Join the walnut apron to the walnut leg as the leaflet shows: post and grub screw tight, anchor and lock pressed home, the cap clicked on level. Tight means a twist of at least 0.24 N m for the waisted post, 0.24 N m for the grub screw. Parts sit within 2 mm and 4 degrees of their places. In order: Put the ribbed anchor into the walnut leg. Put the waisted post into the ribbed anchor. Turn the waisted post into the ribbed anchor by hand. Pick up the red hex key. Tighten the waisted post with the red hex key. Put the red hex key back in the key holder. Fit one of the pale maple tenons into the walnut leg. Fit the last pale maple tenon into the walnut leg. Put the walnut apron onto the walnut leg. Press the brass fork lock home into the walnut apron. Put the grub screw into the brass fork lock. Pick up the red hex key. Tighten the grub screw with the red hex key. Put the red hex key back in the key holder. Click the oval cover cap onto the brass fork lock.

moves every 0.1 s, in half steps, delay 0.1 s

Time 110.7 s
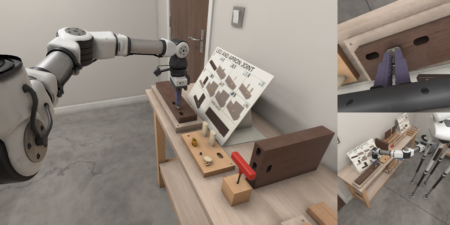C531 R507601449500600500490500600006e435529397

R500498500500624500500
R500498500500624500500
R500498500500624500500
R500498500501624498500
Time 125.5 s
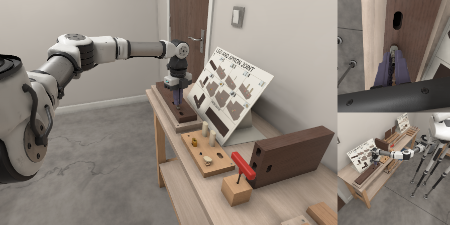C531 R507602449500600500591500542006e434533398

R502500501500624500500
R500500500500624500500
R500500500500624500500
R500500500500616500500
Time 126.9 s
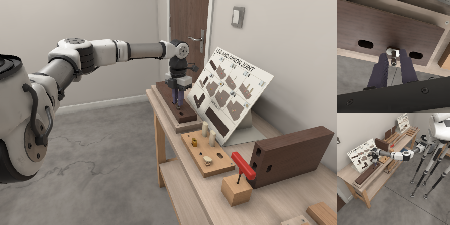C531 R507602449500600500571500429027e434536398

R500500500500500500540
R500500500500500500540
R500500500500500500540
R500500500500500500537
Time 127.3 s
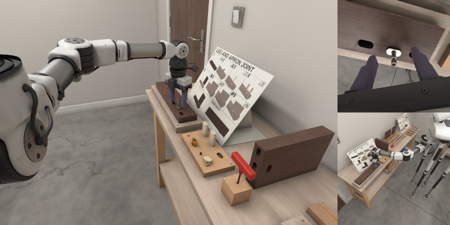C531 R507602449500600500570500429072e434536398

hold
hold
hold
hold
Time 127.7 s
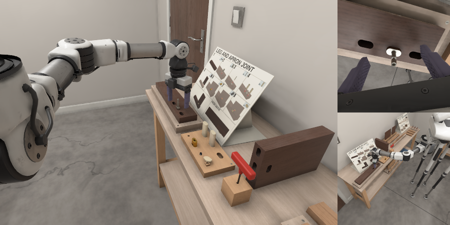C531 R507602449500600500570500429094e434536398

hold
R500498500
R500488500
R500474500
R500448500
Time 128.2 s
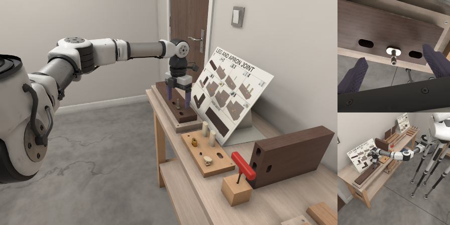C531 R507600449500600500570500429094e434535398

R501428498
R505420487
R509428471500504500500
R519448445500508500500
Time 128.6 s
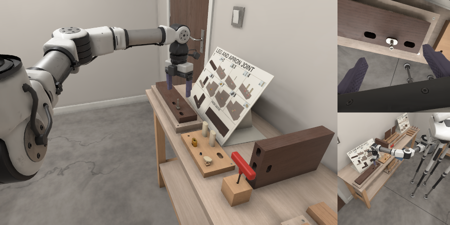C531 R508584446500600500570500428094e433526397

R528474421500512500500
R536490405500512500500
R537498398498514499500
R537500397498514499500
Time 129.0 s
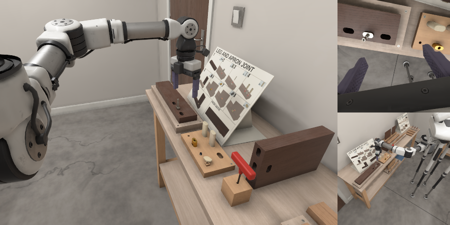C531 R515581428500600501563500422094e431523396

R538500395500514500500
R539500393500514500500
R539502393498514499500
R538502395498514499500
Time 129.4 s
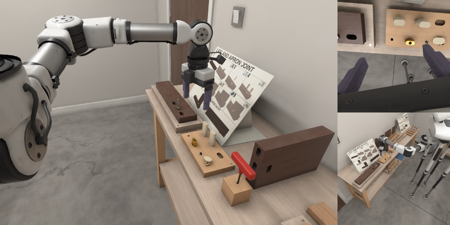C531 R523581406501600501555500416094e434521396

R537500397498514499500
R538500395498514499500
R538500395500514500500
R538502395499516502500
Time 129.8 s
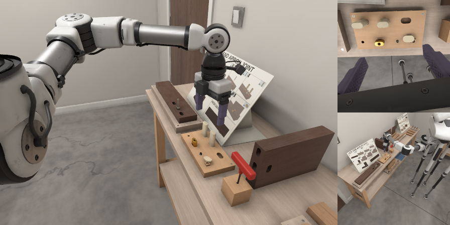C531 R531581384501600501546500411094e442520396

R536502394499516502500
R536502394498514499500
R537500397498514499500e565488486
R534500406500512500500e564488484
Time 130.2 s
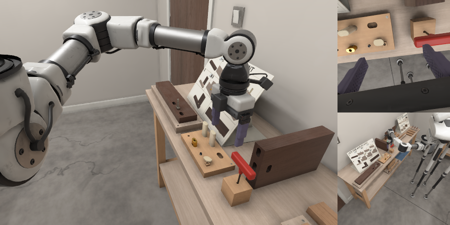C531 R538582365501600500538500407094e452519395

R530500417500510500500
R520500441498508499500
R514500465498506499500
R506502485
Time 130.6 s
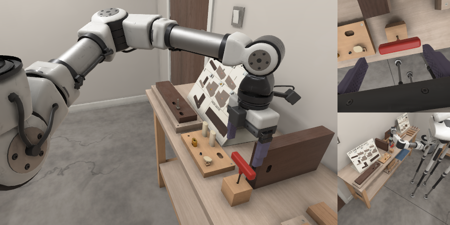C531 R544582349500600500531500405094e465518391

R502500494
hold
hold
R500510500502500501500
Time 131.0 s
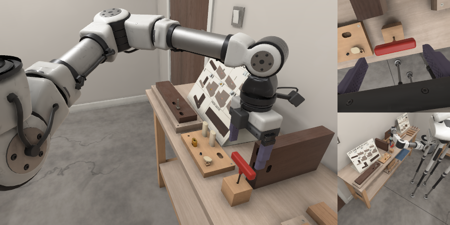C531 R544582348501600500530500405094e465518391

R501524498501500503500
R503542497503500503500
R503556499502500505500
R501560498
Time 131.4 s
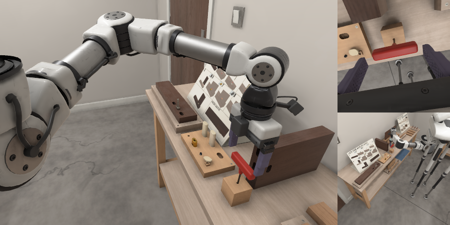C531 R545589348498600502530502405094e468521391

R500556500
R498544499
R498530499
R500514500
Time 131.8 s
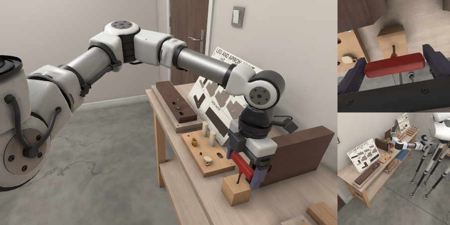C531 R545599348497600501530502405094e470525391

hold
R500500500502500501500
hold
hold
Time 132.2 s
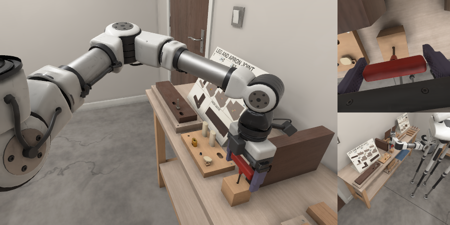C531 R545600348497600502530503405094e470525391

R500500500500500500475
hold
hold
hold
hold
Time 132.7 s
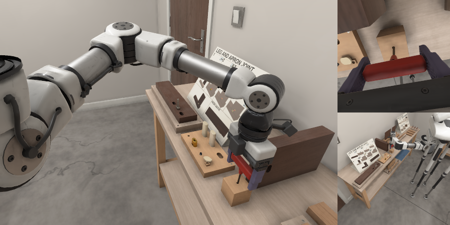C531 R545600348497600502530503405083e470525391

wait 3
R500488500
R502472501
R502446501
R502424501
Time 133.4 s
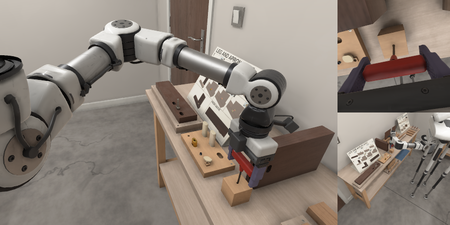C531 R545596348497600502530503405083e470524391

R500408504501492498500
R497408514501480498500
R490428531501458498500
R485456546500436500500
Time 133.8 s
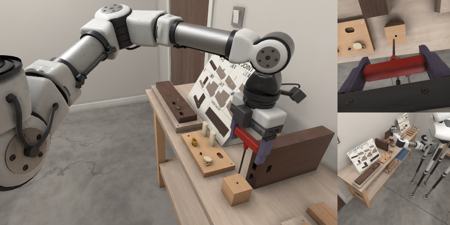C531 R544577350498600502540503408083e467516390

R479478560501416498500e453488510
R474488569501404498500e449504515
R471492575501398498500e446498512
R471492575503396499500e447486505
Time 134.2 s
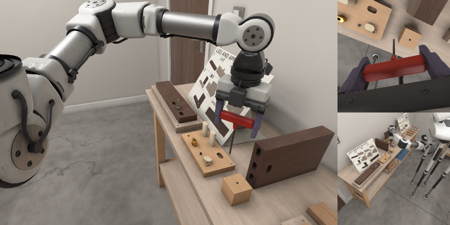C531 R539573364498600501590502457083e455512392

R471492575503396499500e451506509
R471492575501396498500e451510509
R471494575501398498500e456496503
R471492575503398499500e458482497
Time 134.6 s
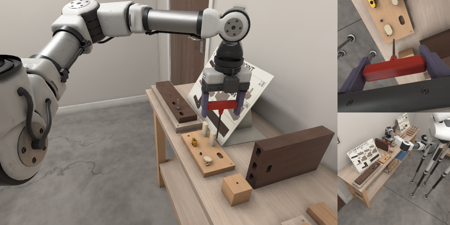C531 R533571380499600501595501530083e445512393

R472490573503396499500e463504503
R472490573501396498500e464510504
R471494575501396498500e468500500
R471492575500396500500e470486495
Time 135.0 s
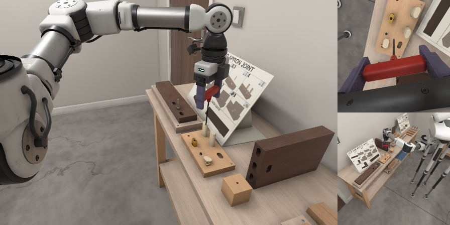C531 R527569393499600501557500582083e439512394

R472490573501398498500e476488495
R471492575501398498500e476508501
R470494578500396500500e480512503
R469496582500398500500e485500499
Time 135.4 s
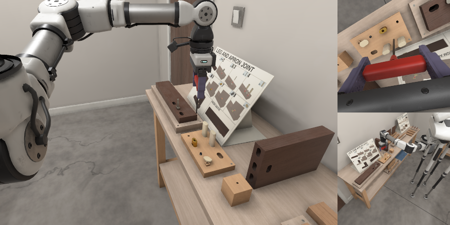C531 R521568409500600500485500599083e433511393

R465500592500406500500
R462504599500416500500
R457510606502432501500
R460514605502446501500
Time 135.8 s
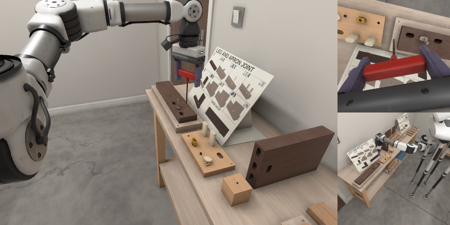C531 R512568431500600499424500566083e431512393

R464516595502458501500
R469516582502468501500
R477512560502478501500
R486506537500486500500
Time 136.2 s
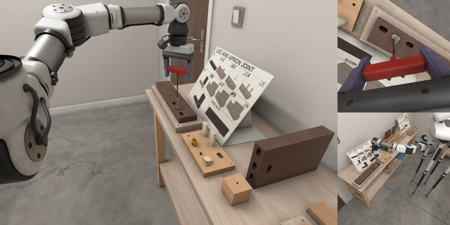C531 R505571449500600500410500544083e434516395

R494502517
hold
hold
hold
hold
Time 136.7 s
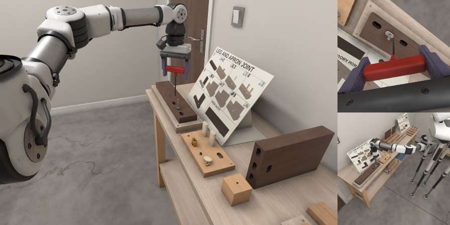C531 R504571451500600500409500542083e434516395

R503500499
R504502500
R507504498
R508504497
R508504495503500499500
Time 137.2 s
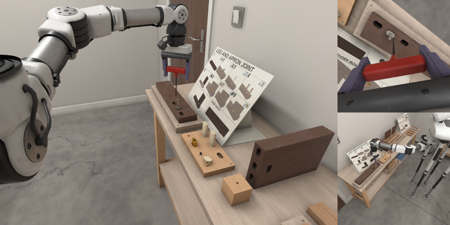C531 R506572450500600500409500542083e435517395

R508506497
R506506496
R508506497
R506506496
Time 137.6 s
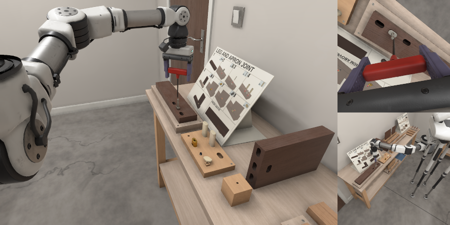C531 R507573449501600501409500542083e435517395

R501506496
R499506497
R498506499
R500508500
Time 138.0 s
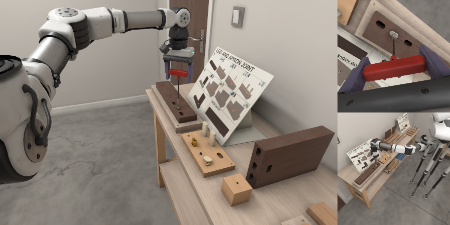C531 R507575449501600501409500542083e435517395

R500508500
R500500500
hold
hold
hold
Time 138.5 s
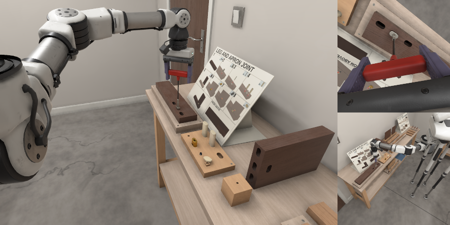C531 R507575449501600501409500542083e435517395

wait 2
R502500501500502500500
R503500499501512498500
R503502499501524498500
R501502498501530498500
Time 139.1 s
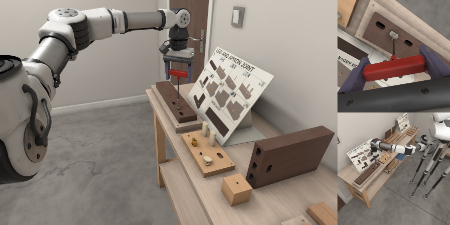C531 R507575449501600501413500550083e435518395

R503504499499530497500
R503502499498532499500
R503502499498532499500
R503502499499532497500
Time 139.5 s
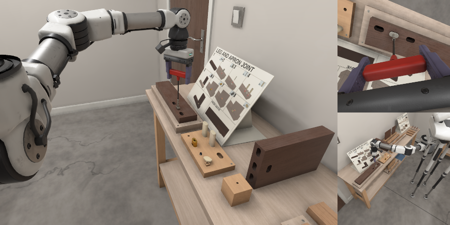C531 R507575449500600501425500566083e434518395

R501504498499526497500
R503504499499506497500
R503502499498484499500
R503502499498470499500
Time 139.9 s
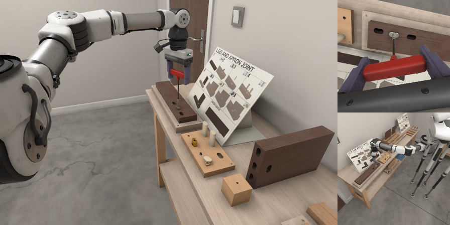C531 R507575449501600501430500572083e434519395

R503504499499468497500
R503504499499468497500
R502502501499468497500
R502502501498468499500
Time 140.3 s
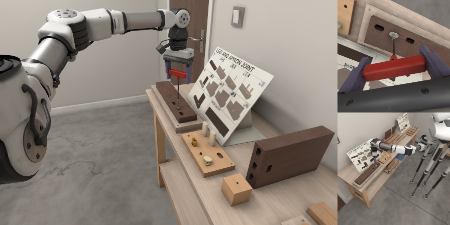C531 R507575449501600501416500555083e434518395

R503504499498468499500
R503502499501468498500
R503502499501468498500
R502504501499468497500
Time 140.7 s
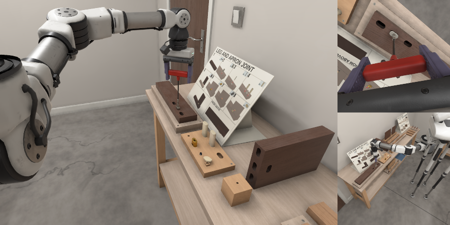C531 R507575449501600501407500537083e435517395

R502504501498468499500
R502504501498468499500
R502502501501468498500
R502502501501468498500
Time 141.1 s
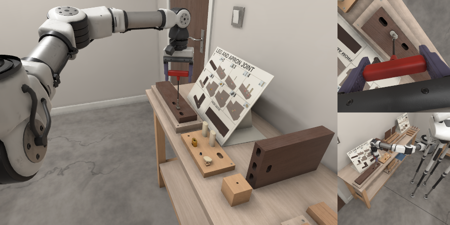C531 R507575449500600501401500512083e435516395

R502502501501470498500
R502502501499480497500
hold
hold
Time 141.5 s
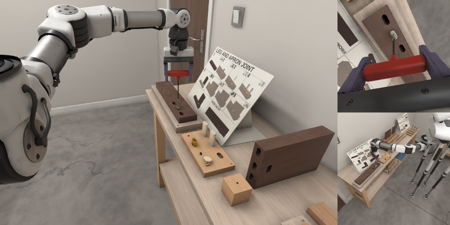C531 R507575449501600501400501497083e435516395

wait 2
R503504499
hold
R502506501
R502500501500500500500
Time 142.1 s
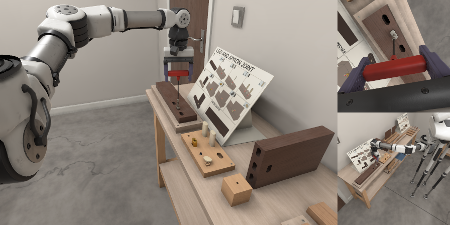C531 R507575449501600501400501497083e435516395

hold
hold
hold
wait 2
R502502501499508497500
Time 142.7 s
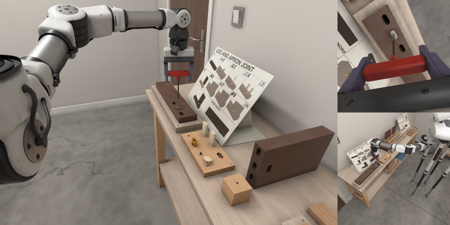C531 R507575449500600501400500497083e435516395

R502502501499522497500
R502502501500534496500
R503504499499538497500
R503504499501538498500
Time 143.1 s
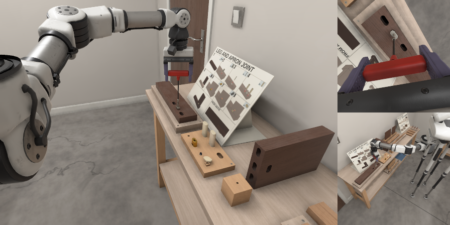C531 R507575449501600501401501511083e435516395

R503504497501540498500
R503504497499540497500
R501502496499538497500
R501504498499538497500
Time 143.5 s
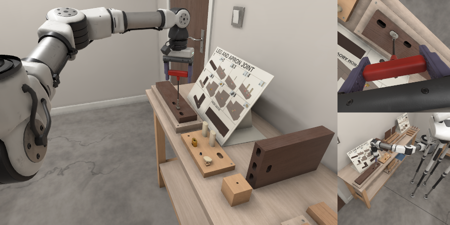C531 R507575449501600501408501538083e434517395

R501504498499540497500
R500504500499540497500
R500504500498538499500
R502504501498538499500
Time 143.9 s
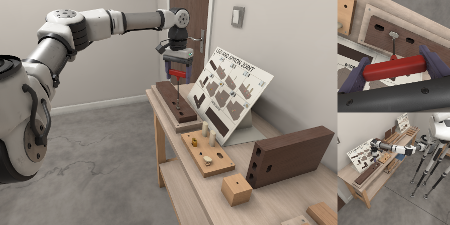C531 R507575449502600501424501565083e434519395

R502504501498540499500
R504502501
R504504501501496498500
R506504500501472498500
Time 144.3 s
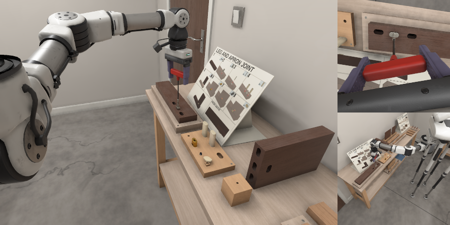C531 R507575449501600500438501579083e435519396

R505504498501462498500
R506504496501460498500
R504504495499462497500
R501504496499462497500
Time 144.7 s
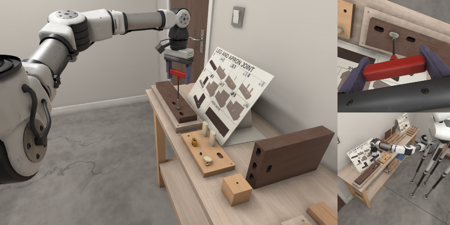C531 R507575449501600501422500563083e435518395

R500504496497460497500
R499504497497460497500
R498504499497462497500
R500504500498462499500
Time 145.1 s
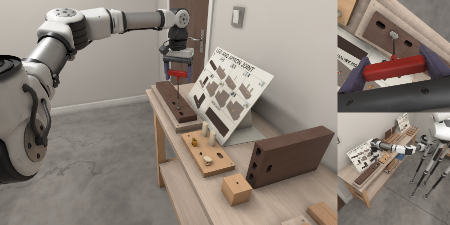C531 R507575449502600501407501536083e434517395

R502504501498460499500
R504504501498460499500
R504504501498460499500
R503504499498468499500
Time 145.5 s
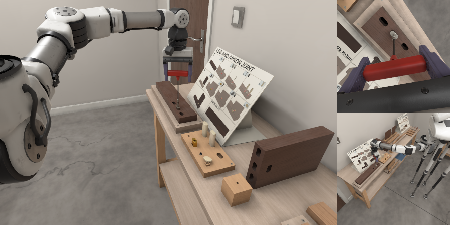C531 R507575449501600501400501509083e435516395

R503504499501482498500
hold
hold
hold
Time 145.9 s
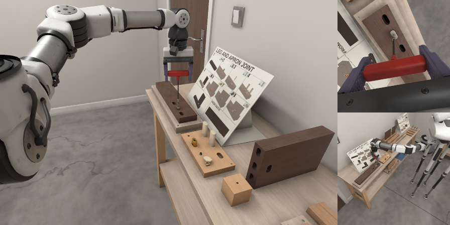C531 R507575449501600501400501498083e435516395

R503504499498500499500
R504506500
hold
R500500500500500500500
hold
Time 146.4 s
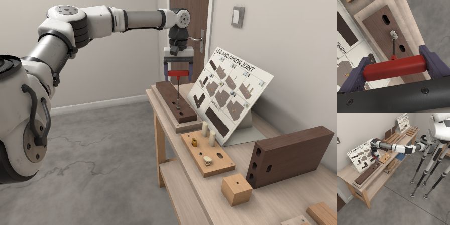C531 R507575449500600501400500498083e435516395

hold
R502500501
hold
hold
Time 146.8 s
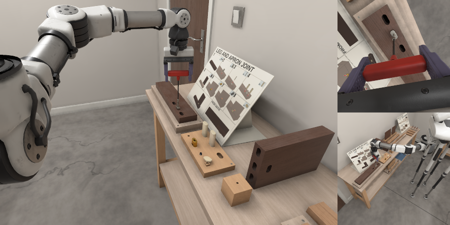C531 R507575449500600501400500498083e435516395

R503494499499500497500
R500488500
R494484500
R489486500
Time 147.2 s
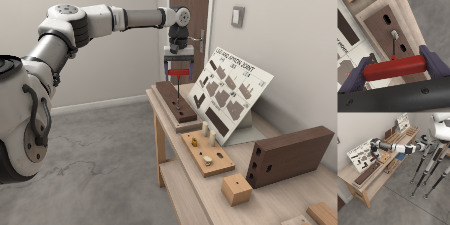C531 R507573449501600500400501498083e435516395

R487490499
R485496499
R489498500
hold
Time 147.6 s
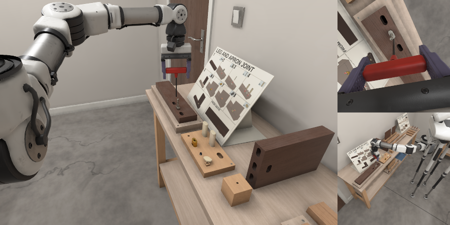C531 R505572449501600500400501498083e433514394

hold
hold
hold
R502502501
R504504500
